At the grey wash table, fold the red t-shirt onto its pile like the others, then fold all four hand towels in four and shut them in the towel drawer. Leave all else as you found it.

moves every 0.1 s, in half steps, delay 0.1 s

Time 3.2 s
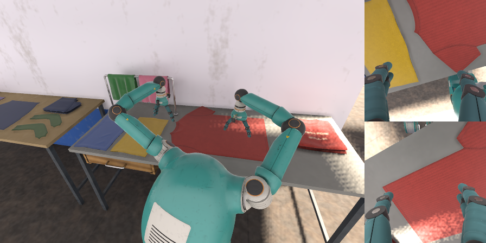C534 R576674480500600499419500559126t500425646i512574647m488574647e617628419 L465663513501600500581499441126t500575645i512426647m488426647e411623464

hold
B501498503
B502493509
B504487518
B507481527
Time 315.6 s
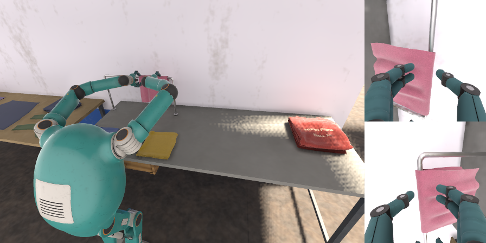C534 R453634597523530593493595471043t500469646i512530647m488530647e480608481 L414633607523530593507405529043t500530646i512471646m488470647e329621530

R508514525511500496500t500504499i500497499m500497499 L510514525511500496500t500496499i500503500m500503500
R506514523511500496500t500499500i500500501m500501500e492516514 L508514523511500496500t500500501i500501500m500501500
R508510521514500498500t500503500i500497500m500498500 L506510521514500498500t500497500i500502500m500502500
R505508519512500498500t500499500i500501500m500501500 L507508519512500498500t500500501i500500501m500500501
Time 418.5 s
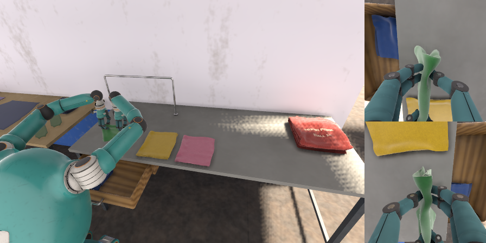C534 R395682510500600500476500403007t500489645i512513646m488513646e438638452 L364682518500600500524500597007t500513645i512489646m488489647e295631488

hold
hold
hold
hold
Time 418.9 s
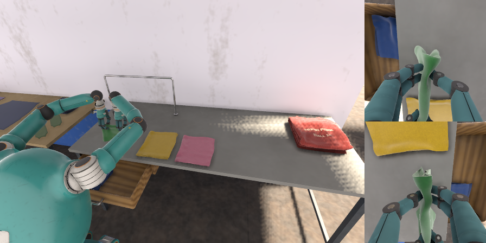C534 R395682510500600500476500403007t500489645i512513646m488513646e438638452 L364682518500600500524500597007t500513645i512489646m488489647e295631488

hold
hold
hold
hold
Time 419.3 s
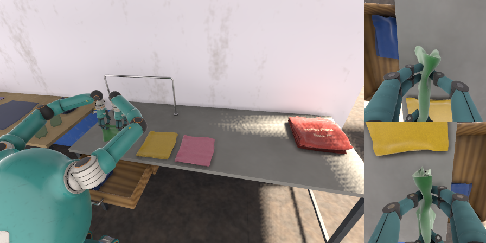C534 R395682510500600500476500403007t500489645i512513646m488513646e438638452 L364682518500600500524500597007t500513645i512489646m488489647e295631488

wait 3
R498500498 L498500498
R495500495 L495500495
R488500488 L490500490
R485500482 L483500485
R478500479 L478500477
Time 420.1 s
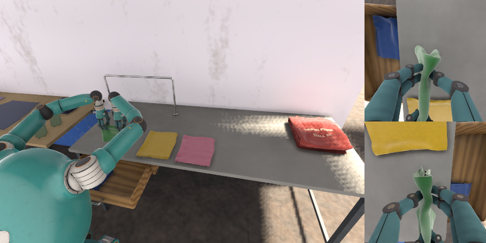C534 R393682508500600500476500403007t500489645i512513646m488513646e439638452 L362682516500600500524500597007t500513645i512489646m488489647e292631488

R473502474 L473500474
R468502467 L468502469
R463502464 L463502464
R458502459e500484500 L458502457
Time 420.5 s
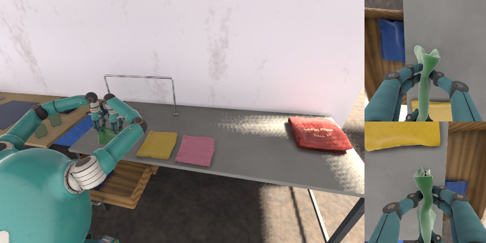C534 R386682501500600500476500403007t500489645i512513646m488513646e439639452 L354682509500600500524500597007t500513645i512489646m488489647e282631488

R455504453e504478497 L455502453
R455504449e496490501 L455502451
R455504449 L455504449496500503500
R455506451498500502500 L455506449
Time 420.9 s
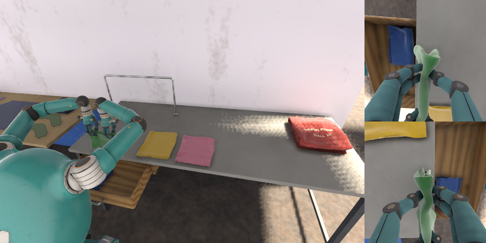C534 R377683491501600500476500403007t500489645i512513646m488513646e438637452 L346682499500600500524500597007t500513645i512489646m488489647e270631486

R457508451496500503500 L457508451
R459508450 L459506452498502500500
R461508450 L461506452
R461512450496500501500 L461512452496500501500
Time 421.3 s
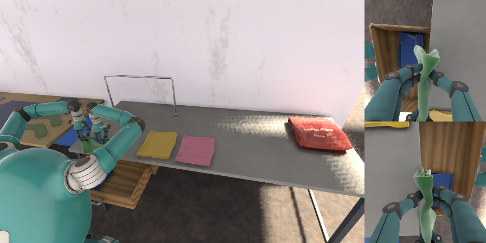C534 R366685479500600499476499403007t500489645i512513646m488513646e435639453 L335684487499600499525501597007t500513645i512489646m488489647e260631482

R461518452492502501500 L461518450492500501500
R461526452490502502500 L463524450490500502500
R463532452489500504500 L463530452489500504500
R467536453487500504500e485524505 L465536453487500504500
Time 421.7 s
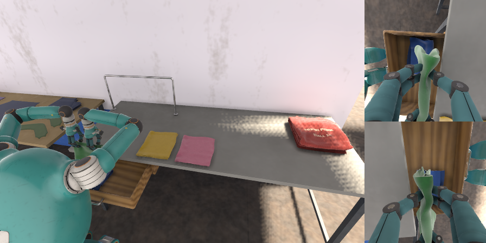C534 R359689469499600494476493403007t500489645i512513646m488514647e430643455 L327688477498600494524507597006t500513645i512489646m488489647e252632479

R470536455487500504500 L470538456484500503500
R475538462487500504500 L475540462484500503500
R482540469485500505500 L482540469485500505500
R489540473483500505500 L489540473485502505500e502516502
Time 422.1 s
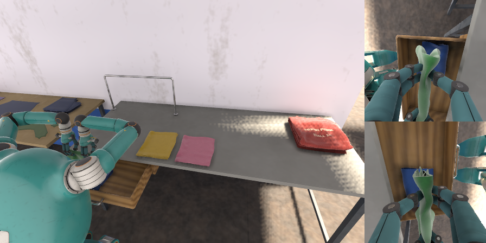C534 R352698459495598482476481405007t500490645i512513646m488514647e428650455 L321698467495598481524520595006t500512645i512489647m488489647e248637477

R494542479483500505500 L494540479483500505500
R497544482483500505500 L495542483481500505500
R497544484483500505500 L495544485481500505500
R496542490484500503500 L496544489486500502500
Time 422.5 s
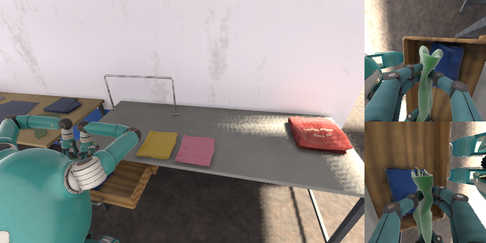C534 R351708454492595469477467408007t500490645i512514646m488514647e428659454 L319707462491594467523534591006t500512645i512488647m488489647e250643478

R499542496490500502500 L497542494490500502500
R501542504 L501540504
R504540511 L504540511
R505536519 L503538520
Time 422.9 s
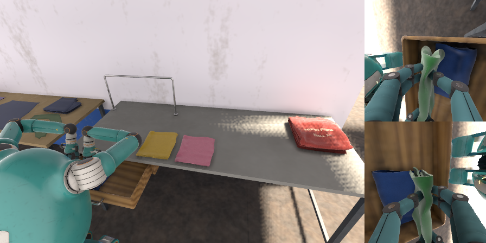C534 R351716454491593464478463410007t500490645i512514646m488514647e427664453 L320715462491592463523538590006t500512645i512488647m488489647e251648479

R506534523 L504534524
R506532523502500500500 L504532524504500499500
R506528523506500499500 L506530521508500499500
R506526523512500498500 L506526523512500498500
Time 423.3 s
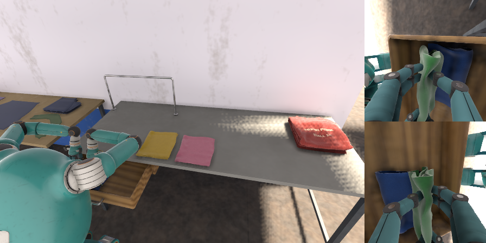C534 R352724460491594466478465409007t500490645i512514646m488514647e426667452 L321724467491593466523536591006t500512645i512488647m488489647e253652479

R506524523515500495500 L504524524515500495500
R506522523517500495500 L504522524515500495500
R506518521517502495500 L504520522516500497500
R505516519516502497500 L505516519516500497500
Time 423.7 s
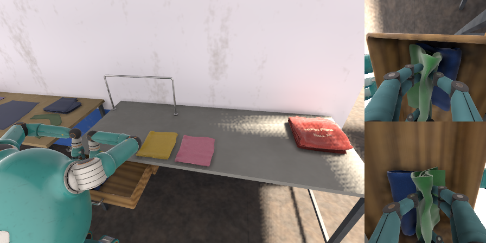C534 R353729465494597477476477406007t500490645i512514646m488514647e426667452 L322729473494597476524525594006t500512645i512489647m488489647e253654479

R505514519514500498500 L505514519515500495500
R505512515511500496500 L503512518513500496500
R504510513511500496500 L502510514512500498500
R504508511512500498500 L502508512510500498500
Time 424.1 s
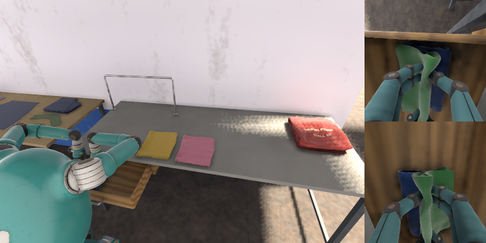C534 R354732469496599486476485404007t500490645i512513646m488514647e426667452 L323732477496599485524515596006t500512645i512489647m488489647e253655478

R504506510510500498500 L502506510510500498500
R503504508506500499500 L501504508508500499500
R501504506506500499500 L501504504506500499500
L501504504
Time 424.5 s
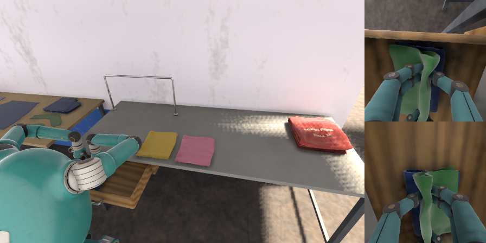C534 R355733471498600493476492403007t500489645i512513646m488514647e427667452 L324733479497600492525508597006t500513645i512489646m488489647e253655478

R500500502 L500502502502500500500
hold
hold
hold
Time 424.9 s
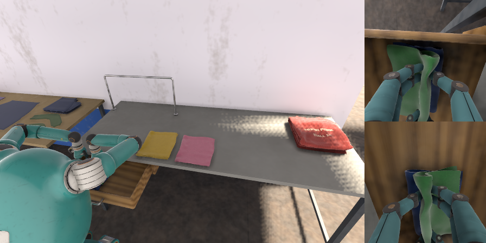C534 R355733471498600493476493403007t500489645i512513646m488514647e427667452 L324733479498600493525508597006t500513645i512489646m488489647e253655478

R500500500502500498500 L498500500502500500500
R500502500504500497500i500492497 L498500500504500497500
R500502500506500499500t500509496i500494498m500491497 L500500500506500497500t500490496i500507497m500509497
R502500498508500499500t500500499i500499500m500498499 L500500500508500499500t500498498i500500499m500501498
R502500500510500498500t500495500i500502500m500502500 L500500502508500499500t500504500i500496500m500496500
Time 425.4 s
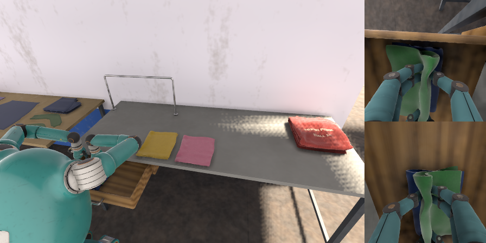C534 R355734471499600497476497403008t500488645i512513646m488514647e427667452 L324733479499600497525503597008t500513646i512488646m488489647e252655478

R500500502510500498500t500494500i500504500m500503500 L500500502510500498500m500496500e498494500
R500500502510500496500t500491500i500507500m500506500 L500500502510500498500t500507500i500492500m500492500
R500500502510500496500i500505501m500505500 L503500504510500496500i500495501
R501500504510500498500t500492500i500507501m500507500 L500502502510500496500t500508500i500492501m500492500
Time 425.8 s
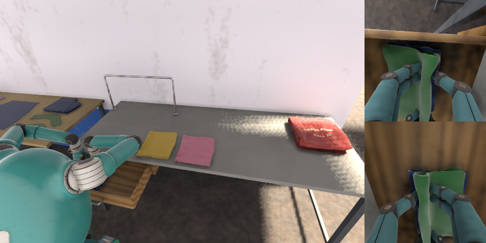C534 R355734472501600504476504403021t500480646i512518646m488518647e427666452 L324733480500600503525497597019t500519646i512483646m488483647e251655477

R501500504510500498500t500497500i500504500m500504500 L500500502510500498500t500503500i500496500m500496500
R501500504510500498500t500495500i500507500m500506500 L501500504510500498500t500506500i500493500m500494500
R501500504510500496500t500497500i500504500 L501500504510500498500t500503500i500496500m500497500
R501500506511500496500t500496500i500505500m500505500 L501500506512500498500t500505500i500495500m500495500
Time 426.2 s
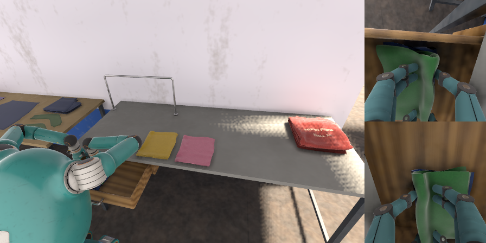C534 R356734473503599512476513404035t500473646i512525647m488525647e426666452 L324733481503599512524488596034t500526646i512475647m488475647e250655477

R501500508513500496500 L501500508515500495500
R504500510517500495500 L502500510517500495500
R502498510520500497500 L502498512519500495500
R502498510520500497500 L504498511519502495500
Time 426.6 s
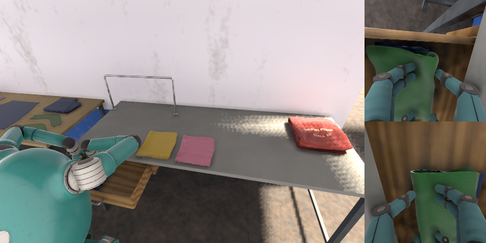C534 R356733475506597525477526406040t500471646i512528647m488528647e426665453 L325733483506597524524475594040t500529646i512472647m488472647e249657476

R501496508517500495500 L503496508518500497500
R501490504511500496500 L501490504512500498500
R500484500 L500482502506500499500
R500470498 L500470500500500500500
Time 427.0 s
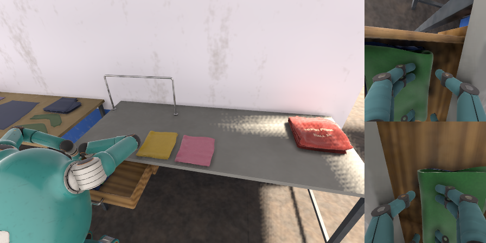C534 R356731477508594533478534409040t500471646i512528647m488528647e425664453 L325731485508594533523466591040t500529646i512472647m488472647e248657475

R499458496496500501500t500499500i500501500m500501500 L501458496496500501500t500501500i500499500m500499500e499466506
R501454496492500503500 L501454494492500501500
R503454493490500504500t500498500i500502500m500502500 L503454491488500502500t500502500i500498500m500498500
R505454491486500502500i500501500 L507456491487500504500t500501500
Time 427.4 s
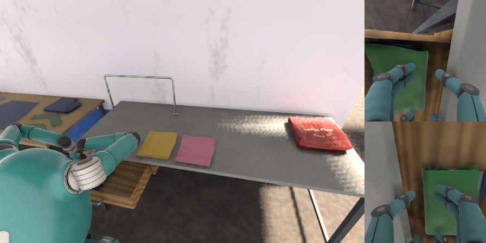C534 R357722475507595529477530407042t500470646i512529647m488529647e427659454 L325721483507596528524471593042t500530646i512471647m488471647e248650476

R508454488484500503500t500498500i500502500m500502500 L510454490487500504500t500502500i500497500m500498500
R512454488486500502500 L512452490486500502500
R514454489487500504500t500497500i500503500m500503500 L514454489484500503500t500503500i500497500m500497500
R517454491485500505500t500497500i500503500 L516454489485500505500t500503500
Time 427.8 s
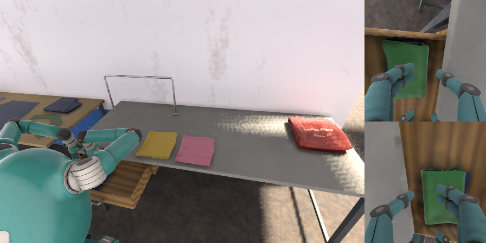C534 R359711473504598519476519405046t500468646i512531647m488531647e431654454 L327711481504598518524482595046t500532646i512469647m488469647e251644478

R521456490484500503500t500496500i500504500m500504500 L523454490487500504500t500503500i500497500m500496500
R523458490486502502500 L523458492486500502500t500503500i500497500e524474512
R521462492488500502500t500497500i500503500m500503500 L523462492486500502500t500503500i500497500m500497500
R517472495490500502500 L517472493490500504500
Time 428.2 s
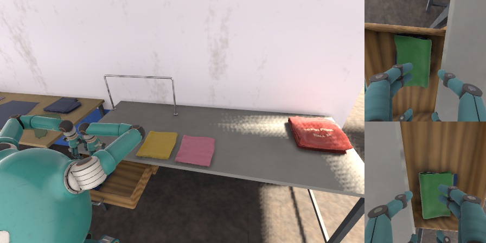C534 R364702470502600508476509403053t500464646i512534647m488534647e436649453 L332701478502600507525492597053t500536646i512466647m488466647e256639481

R512484498494500501500t500499500 L511484496494500501500
R504492499 L506492499
hold
R500500498
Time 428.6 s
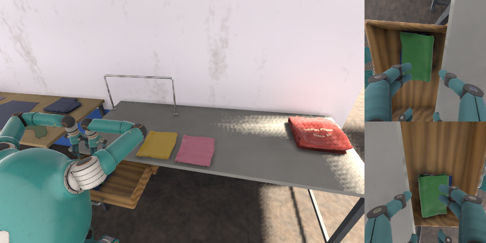C534 R365700470501600506476506403055t500463646i512535647m488535647e437648452 L334699478501600505525495597055t500537646i512465647m488465647e258638482

hold
hold
B500498500
B500494500
